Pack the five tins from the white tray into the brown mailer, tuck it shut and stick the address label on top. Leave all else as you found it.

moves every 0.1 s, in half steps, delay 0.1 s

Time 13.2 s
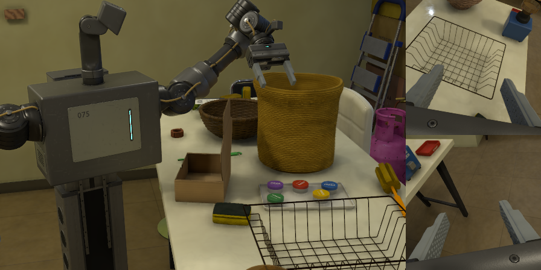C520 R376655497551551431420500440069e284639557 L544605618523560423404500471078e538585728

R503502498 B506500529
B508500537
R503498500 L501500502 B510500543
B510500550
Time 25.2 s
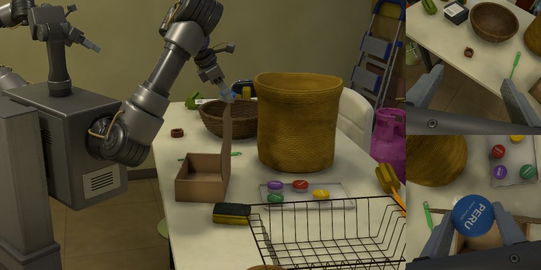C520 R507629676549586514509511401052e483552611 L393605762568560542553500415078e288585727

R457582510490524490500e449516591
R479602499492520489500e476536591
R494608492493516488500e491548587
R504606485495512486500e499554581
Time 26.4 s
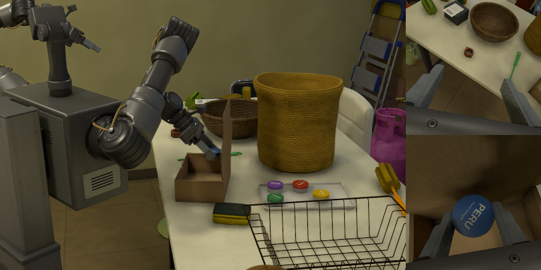C520 R501678672568573490484500401052e474578651 L393605762568560542553500415078e288585727

hold
hold
R507522500
R512546499
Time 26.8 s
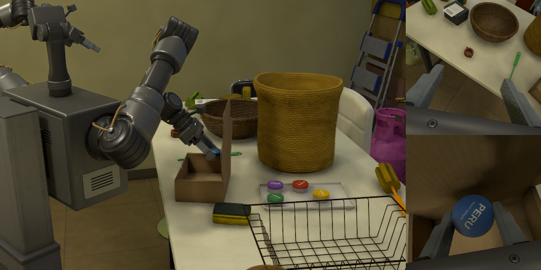C520 R501677672568573490484500401052e474578651 L393605762568560542553500415078e288585727

R510568497
R507580500
R503584500e505568536
R500576500e501562532
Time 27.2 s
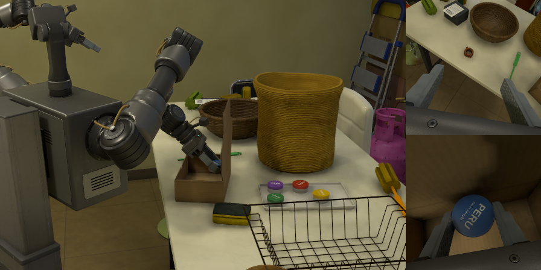C520 R503690672568573489484500401052e478588656 L393605762568560542553500415078e288585727

R499560498e503550523
R499542498e502538516
R500524500
R500512500500500500510
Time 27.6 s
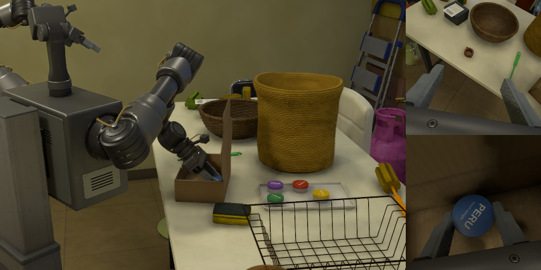C520 R503703672568573489484500401052e478599662 L393605762568560542553500415078e288585727

R500504500500500500507
hold
hold
hold
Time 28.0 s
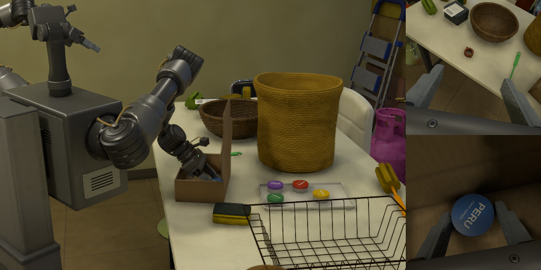C520 R503705672568573489484500401059e478601662 L393605762568560542553500415078e288585727

hold
R500476497
R502450499
R500424500
R497412500
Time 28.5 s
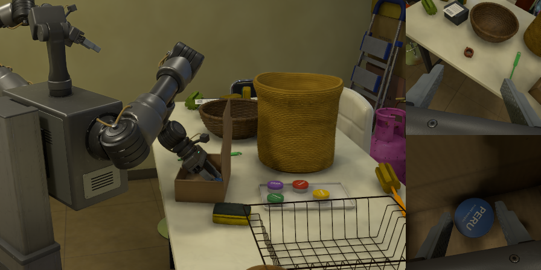C520 R503700672568573490485500401059e478597660 L393605763568560542553499415078e288585727

R495404504503496500500e487414457
R494398509506492501500e484412449
R488394517510488500500e481412442
R484390522514486499500
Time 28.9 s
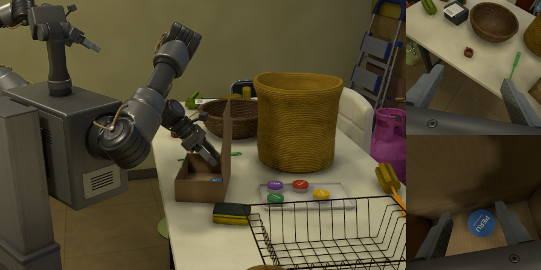C520 R502678674568573494488503401059e475575648 L393605762568560542553499415078e288585727

R482388526514484499500
R484388525514482499510
R487388525516480498500e485430421
R494386525516478498500e490436414
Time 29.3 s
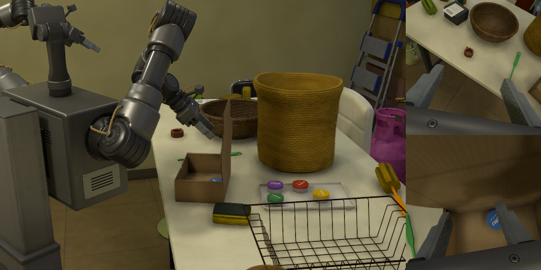C520 R499658678568573508499512401059e473563637 L393605762568560542553499415078e288585727

R510388523516474495500e507446407
R528394517517470492500e530460400
R549412508518466491500e553476397
R567436499516464491500e573494397
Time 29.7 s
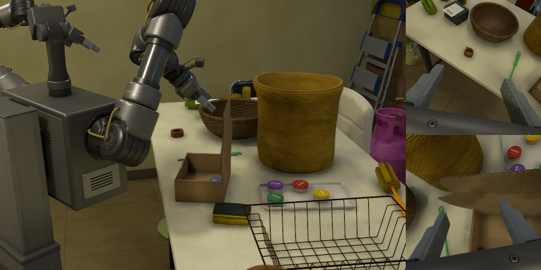C520 R500635683567569529517523404069e474552618 L393605762568560542553499415078e288585727

R586470490510464490500
R596496485507464490500e625552403
R597528476503468490500e635580410
R595550470498470491500
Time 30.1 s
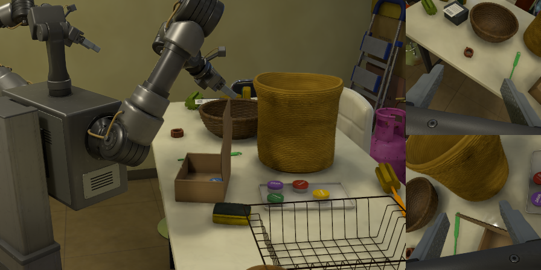C520 R516627682561561551542529414069e494555598 L393605762568560542553499415078e288585727

R587566469494472492500
R577572469492474493500
R567582469491476494500
R560590467488478494500
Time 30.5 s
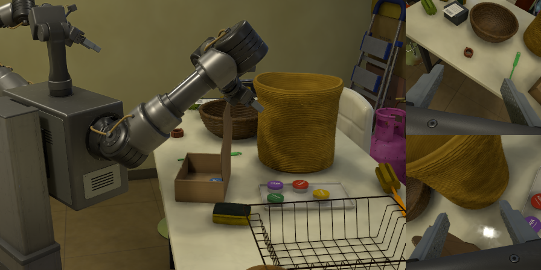C520 R534639676553560560560524424069e517574580 L393605762568560542553500415078e288585727

R553596467485478496500e551600441
R545602466483478498500e541598449
R533608467482478499500e529582463
R519610468479478499500e522566476
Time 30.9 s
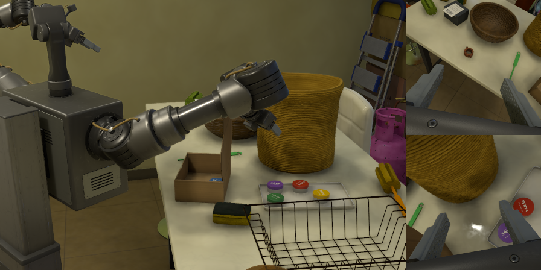C520 R545659669545565562572515432069e528595569 L393605762568560542553499415078e288585727

R505610471476478498500e522568489
R499604473476480498500
R499586478482486499500
R498560484487490500500
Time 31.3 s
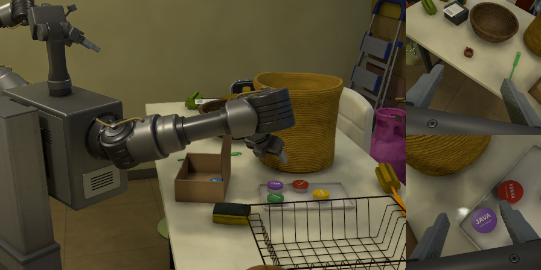C520 R548684662536575556583502444069e533610566 L393605762568560542553500415078e288585727

R497532490493494500500
R498510497
hold
hold
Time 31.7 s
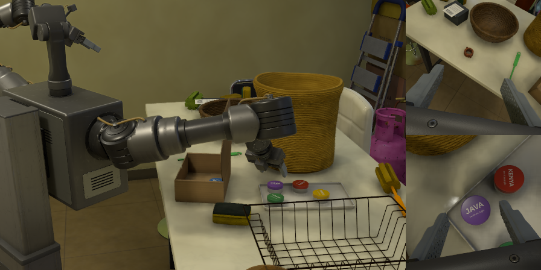C520 R548690661534577554585500447069e533612566 L393605762568560542553500415078e288585727

hold
R502512503
R504528509
R507542512
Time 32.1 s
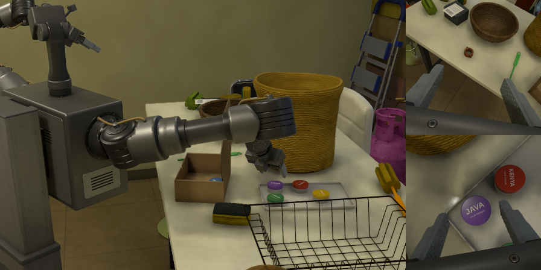C520 R548691661534577554584500446069e533613567 L393605762568560542553500415078e288585727

R508546514
R506542511
R506534508
R505528506
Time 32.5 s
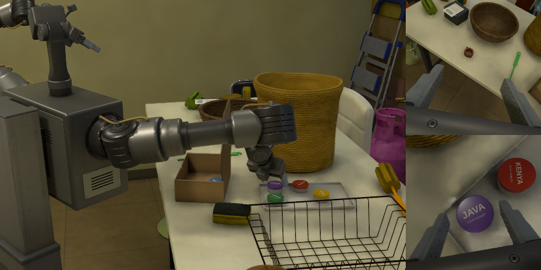C520 R549701664534577553584500446069e535619571 L393605762568560542553500415078e288585727

R504524505
hold
hold
R500500500
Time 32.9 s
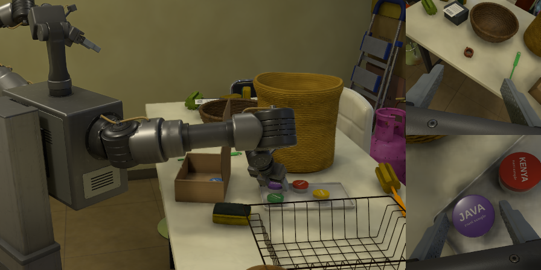C520 R550704665534577554584500446069e535621572 L393605762568560542553500415078e288585727

R499500498500500500475
hold
hold
hold
hold
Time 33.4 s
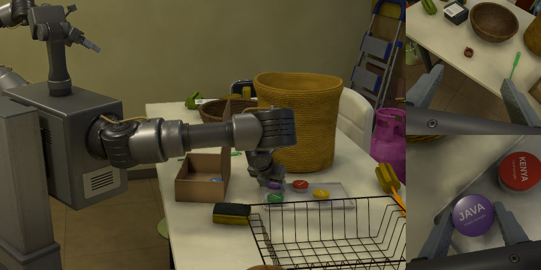C520 R550704665534577554584500446052e535621572 L393605762568560542553500415078e288585727

hold
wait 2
R500478500e497480500
R501454502
R501432502496500498500
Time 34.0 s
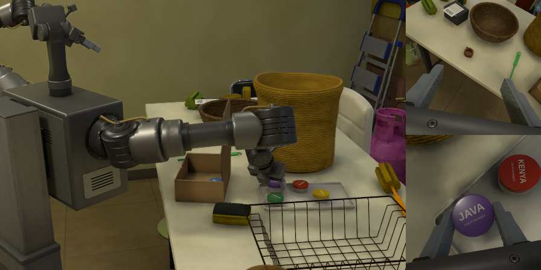C520 R550701665534577554584500446052e535620572 L393605762568560542553500415078e288585727

R504422502493500498500
R511410504486500498500
R516400508479502496500e480414540
R513392510475504494500e472404556
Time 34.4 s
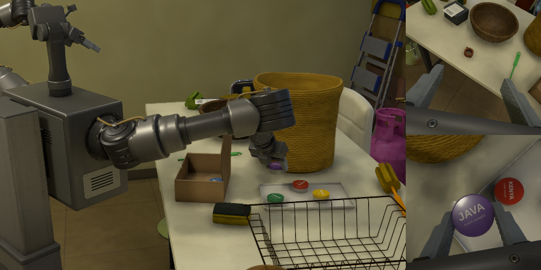C520 R552685665535580549585495447052e533610573 L393605762568560542553500415078e288585727

R502390513474504492500e466406561
R484392515477504493500e460410560
R468396517481506492500e455414559
R453402518486510491500e449418559
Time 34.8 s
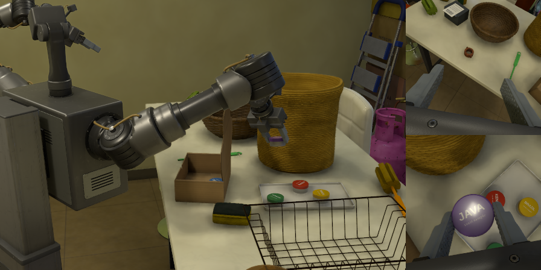C520 R550660668541585533582481446052e524586587 L393605762568560542553500415078e288585727

R443408521488512491500e445424559
R433414524490512493500e431418558
R427420526492512493500e417412556
R421424525495514494500e401410555
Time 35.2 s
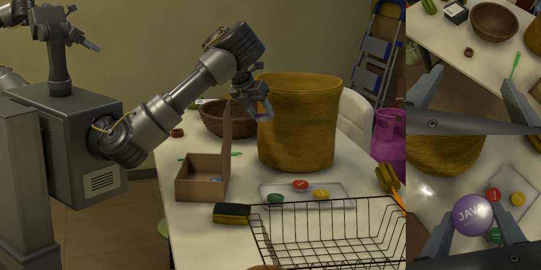C520 R538644672547585524577473442052e515574596 L393605762568560542553500415078e288585727

R417432523497516492500e400424553
R411442528500520493500e391432555
R407454530502524493500e395448557
R404468532507528492500e393458561
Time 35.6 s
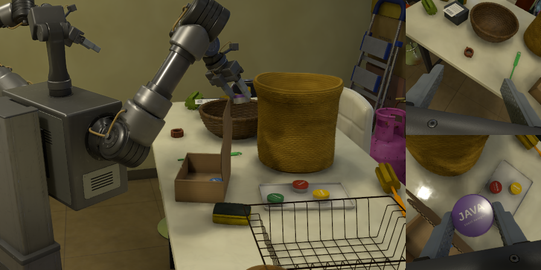C520 R521630677555582516567469433052e494558607 L393605762568560542553500415078e288585727

R404486532510530493500e394472563
R417512530512532496500e416490564
R432534526515534496500e431506565
R453554523516534498500e446516564
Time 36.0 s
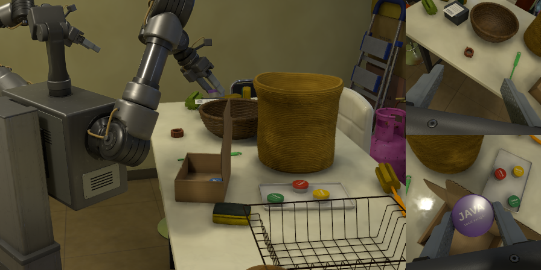C520 R502629684561579509549472418052e473552620 L393605762568560542553499415078e288585727

R466570521519534498500e465528567
R483586518517534500500e495540566
R498598514518532501500e514552568
R513608510518530501500
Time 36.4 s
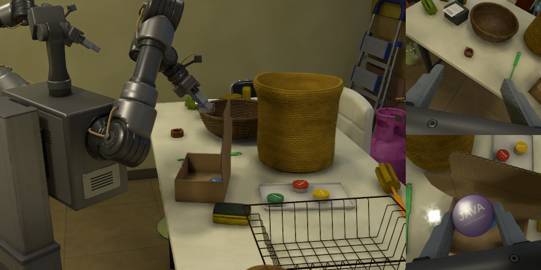C520 R496645688564577503527482405052e466557633 L393605762568560542553500415078e288585727

R520610507518528501500
R522608506517526500500
R520600507516526501500
R516582505513520500500
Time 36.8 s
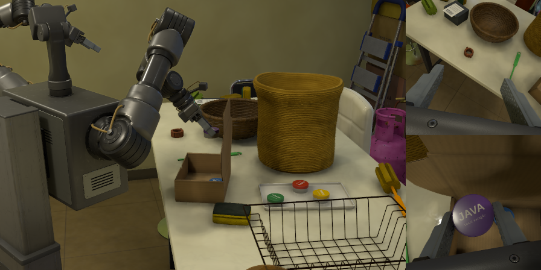C520 R500667690564577500507494400052e472571646 L393605762568560542553500415078e288585727

R512556503510514500500
R506528501
hold
hold
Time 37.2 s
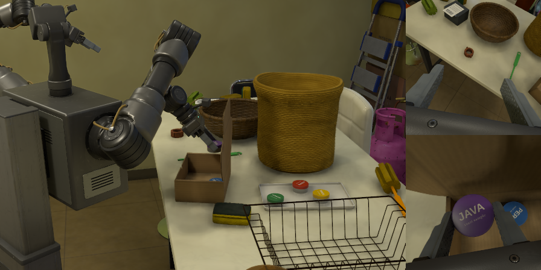C520 R502678691564577499499500400052e476581652 L393605762568560542553500415078e288585727

hold
hold
R506520498
R510544497
R512570499
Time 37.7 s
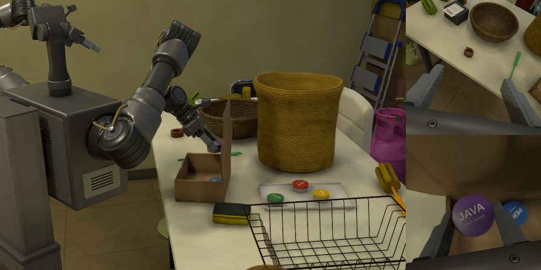C520 R502679690564577499499500400052e476581653 L393605762568560542553499415078e288585727

R507582500
R503584500
R500574500e518568524
R499558498e524562515
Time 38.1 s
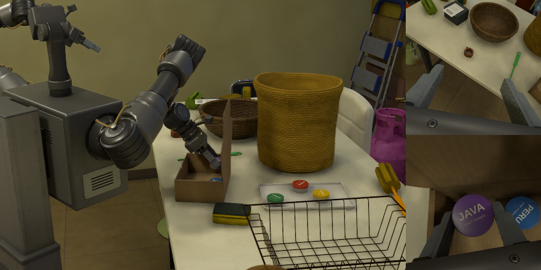C520 R504694690563577499499500400052e479594658 L393605762568560542553500415078e288585727

R500544497e519546508
R502526499
R500510500500500500510
R498502501500500500507
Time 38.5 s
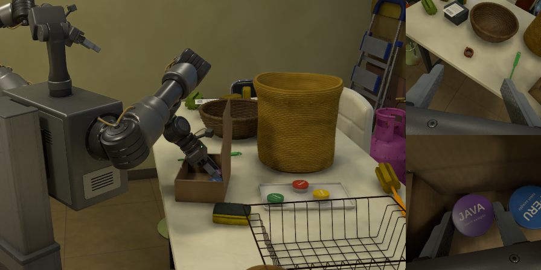C520 R504704690564577499499500400052e482603661 L393605762568560542553500415078e288585727

hold
hold
hold
hold
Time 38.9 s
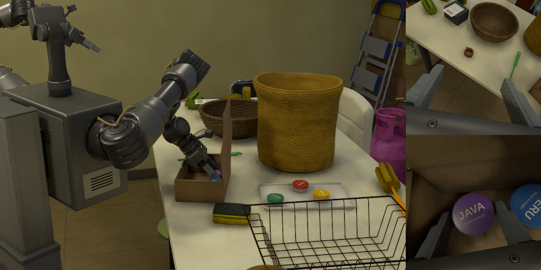C520 R504704690564577499499500400059e482604661 L393605762568560542553500415078e288585727

hold
hold
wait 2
R500478500
R500454500
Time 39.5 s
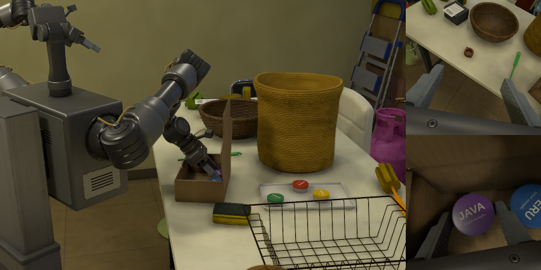C520 R504704690564577499499500400059e482604661 L393605762568560542553500415078e288585727

R499430498
R499416496
R498406494497496502500
R494406492494492505500e490418457
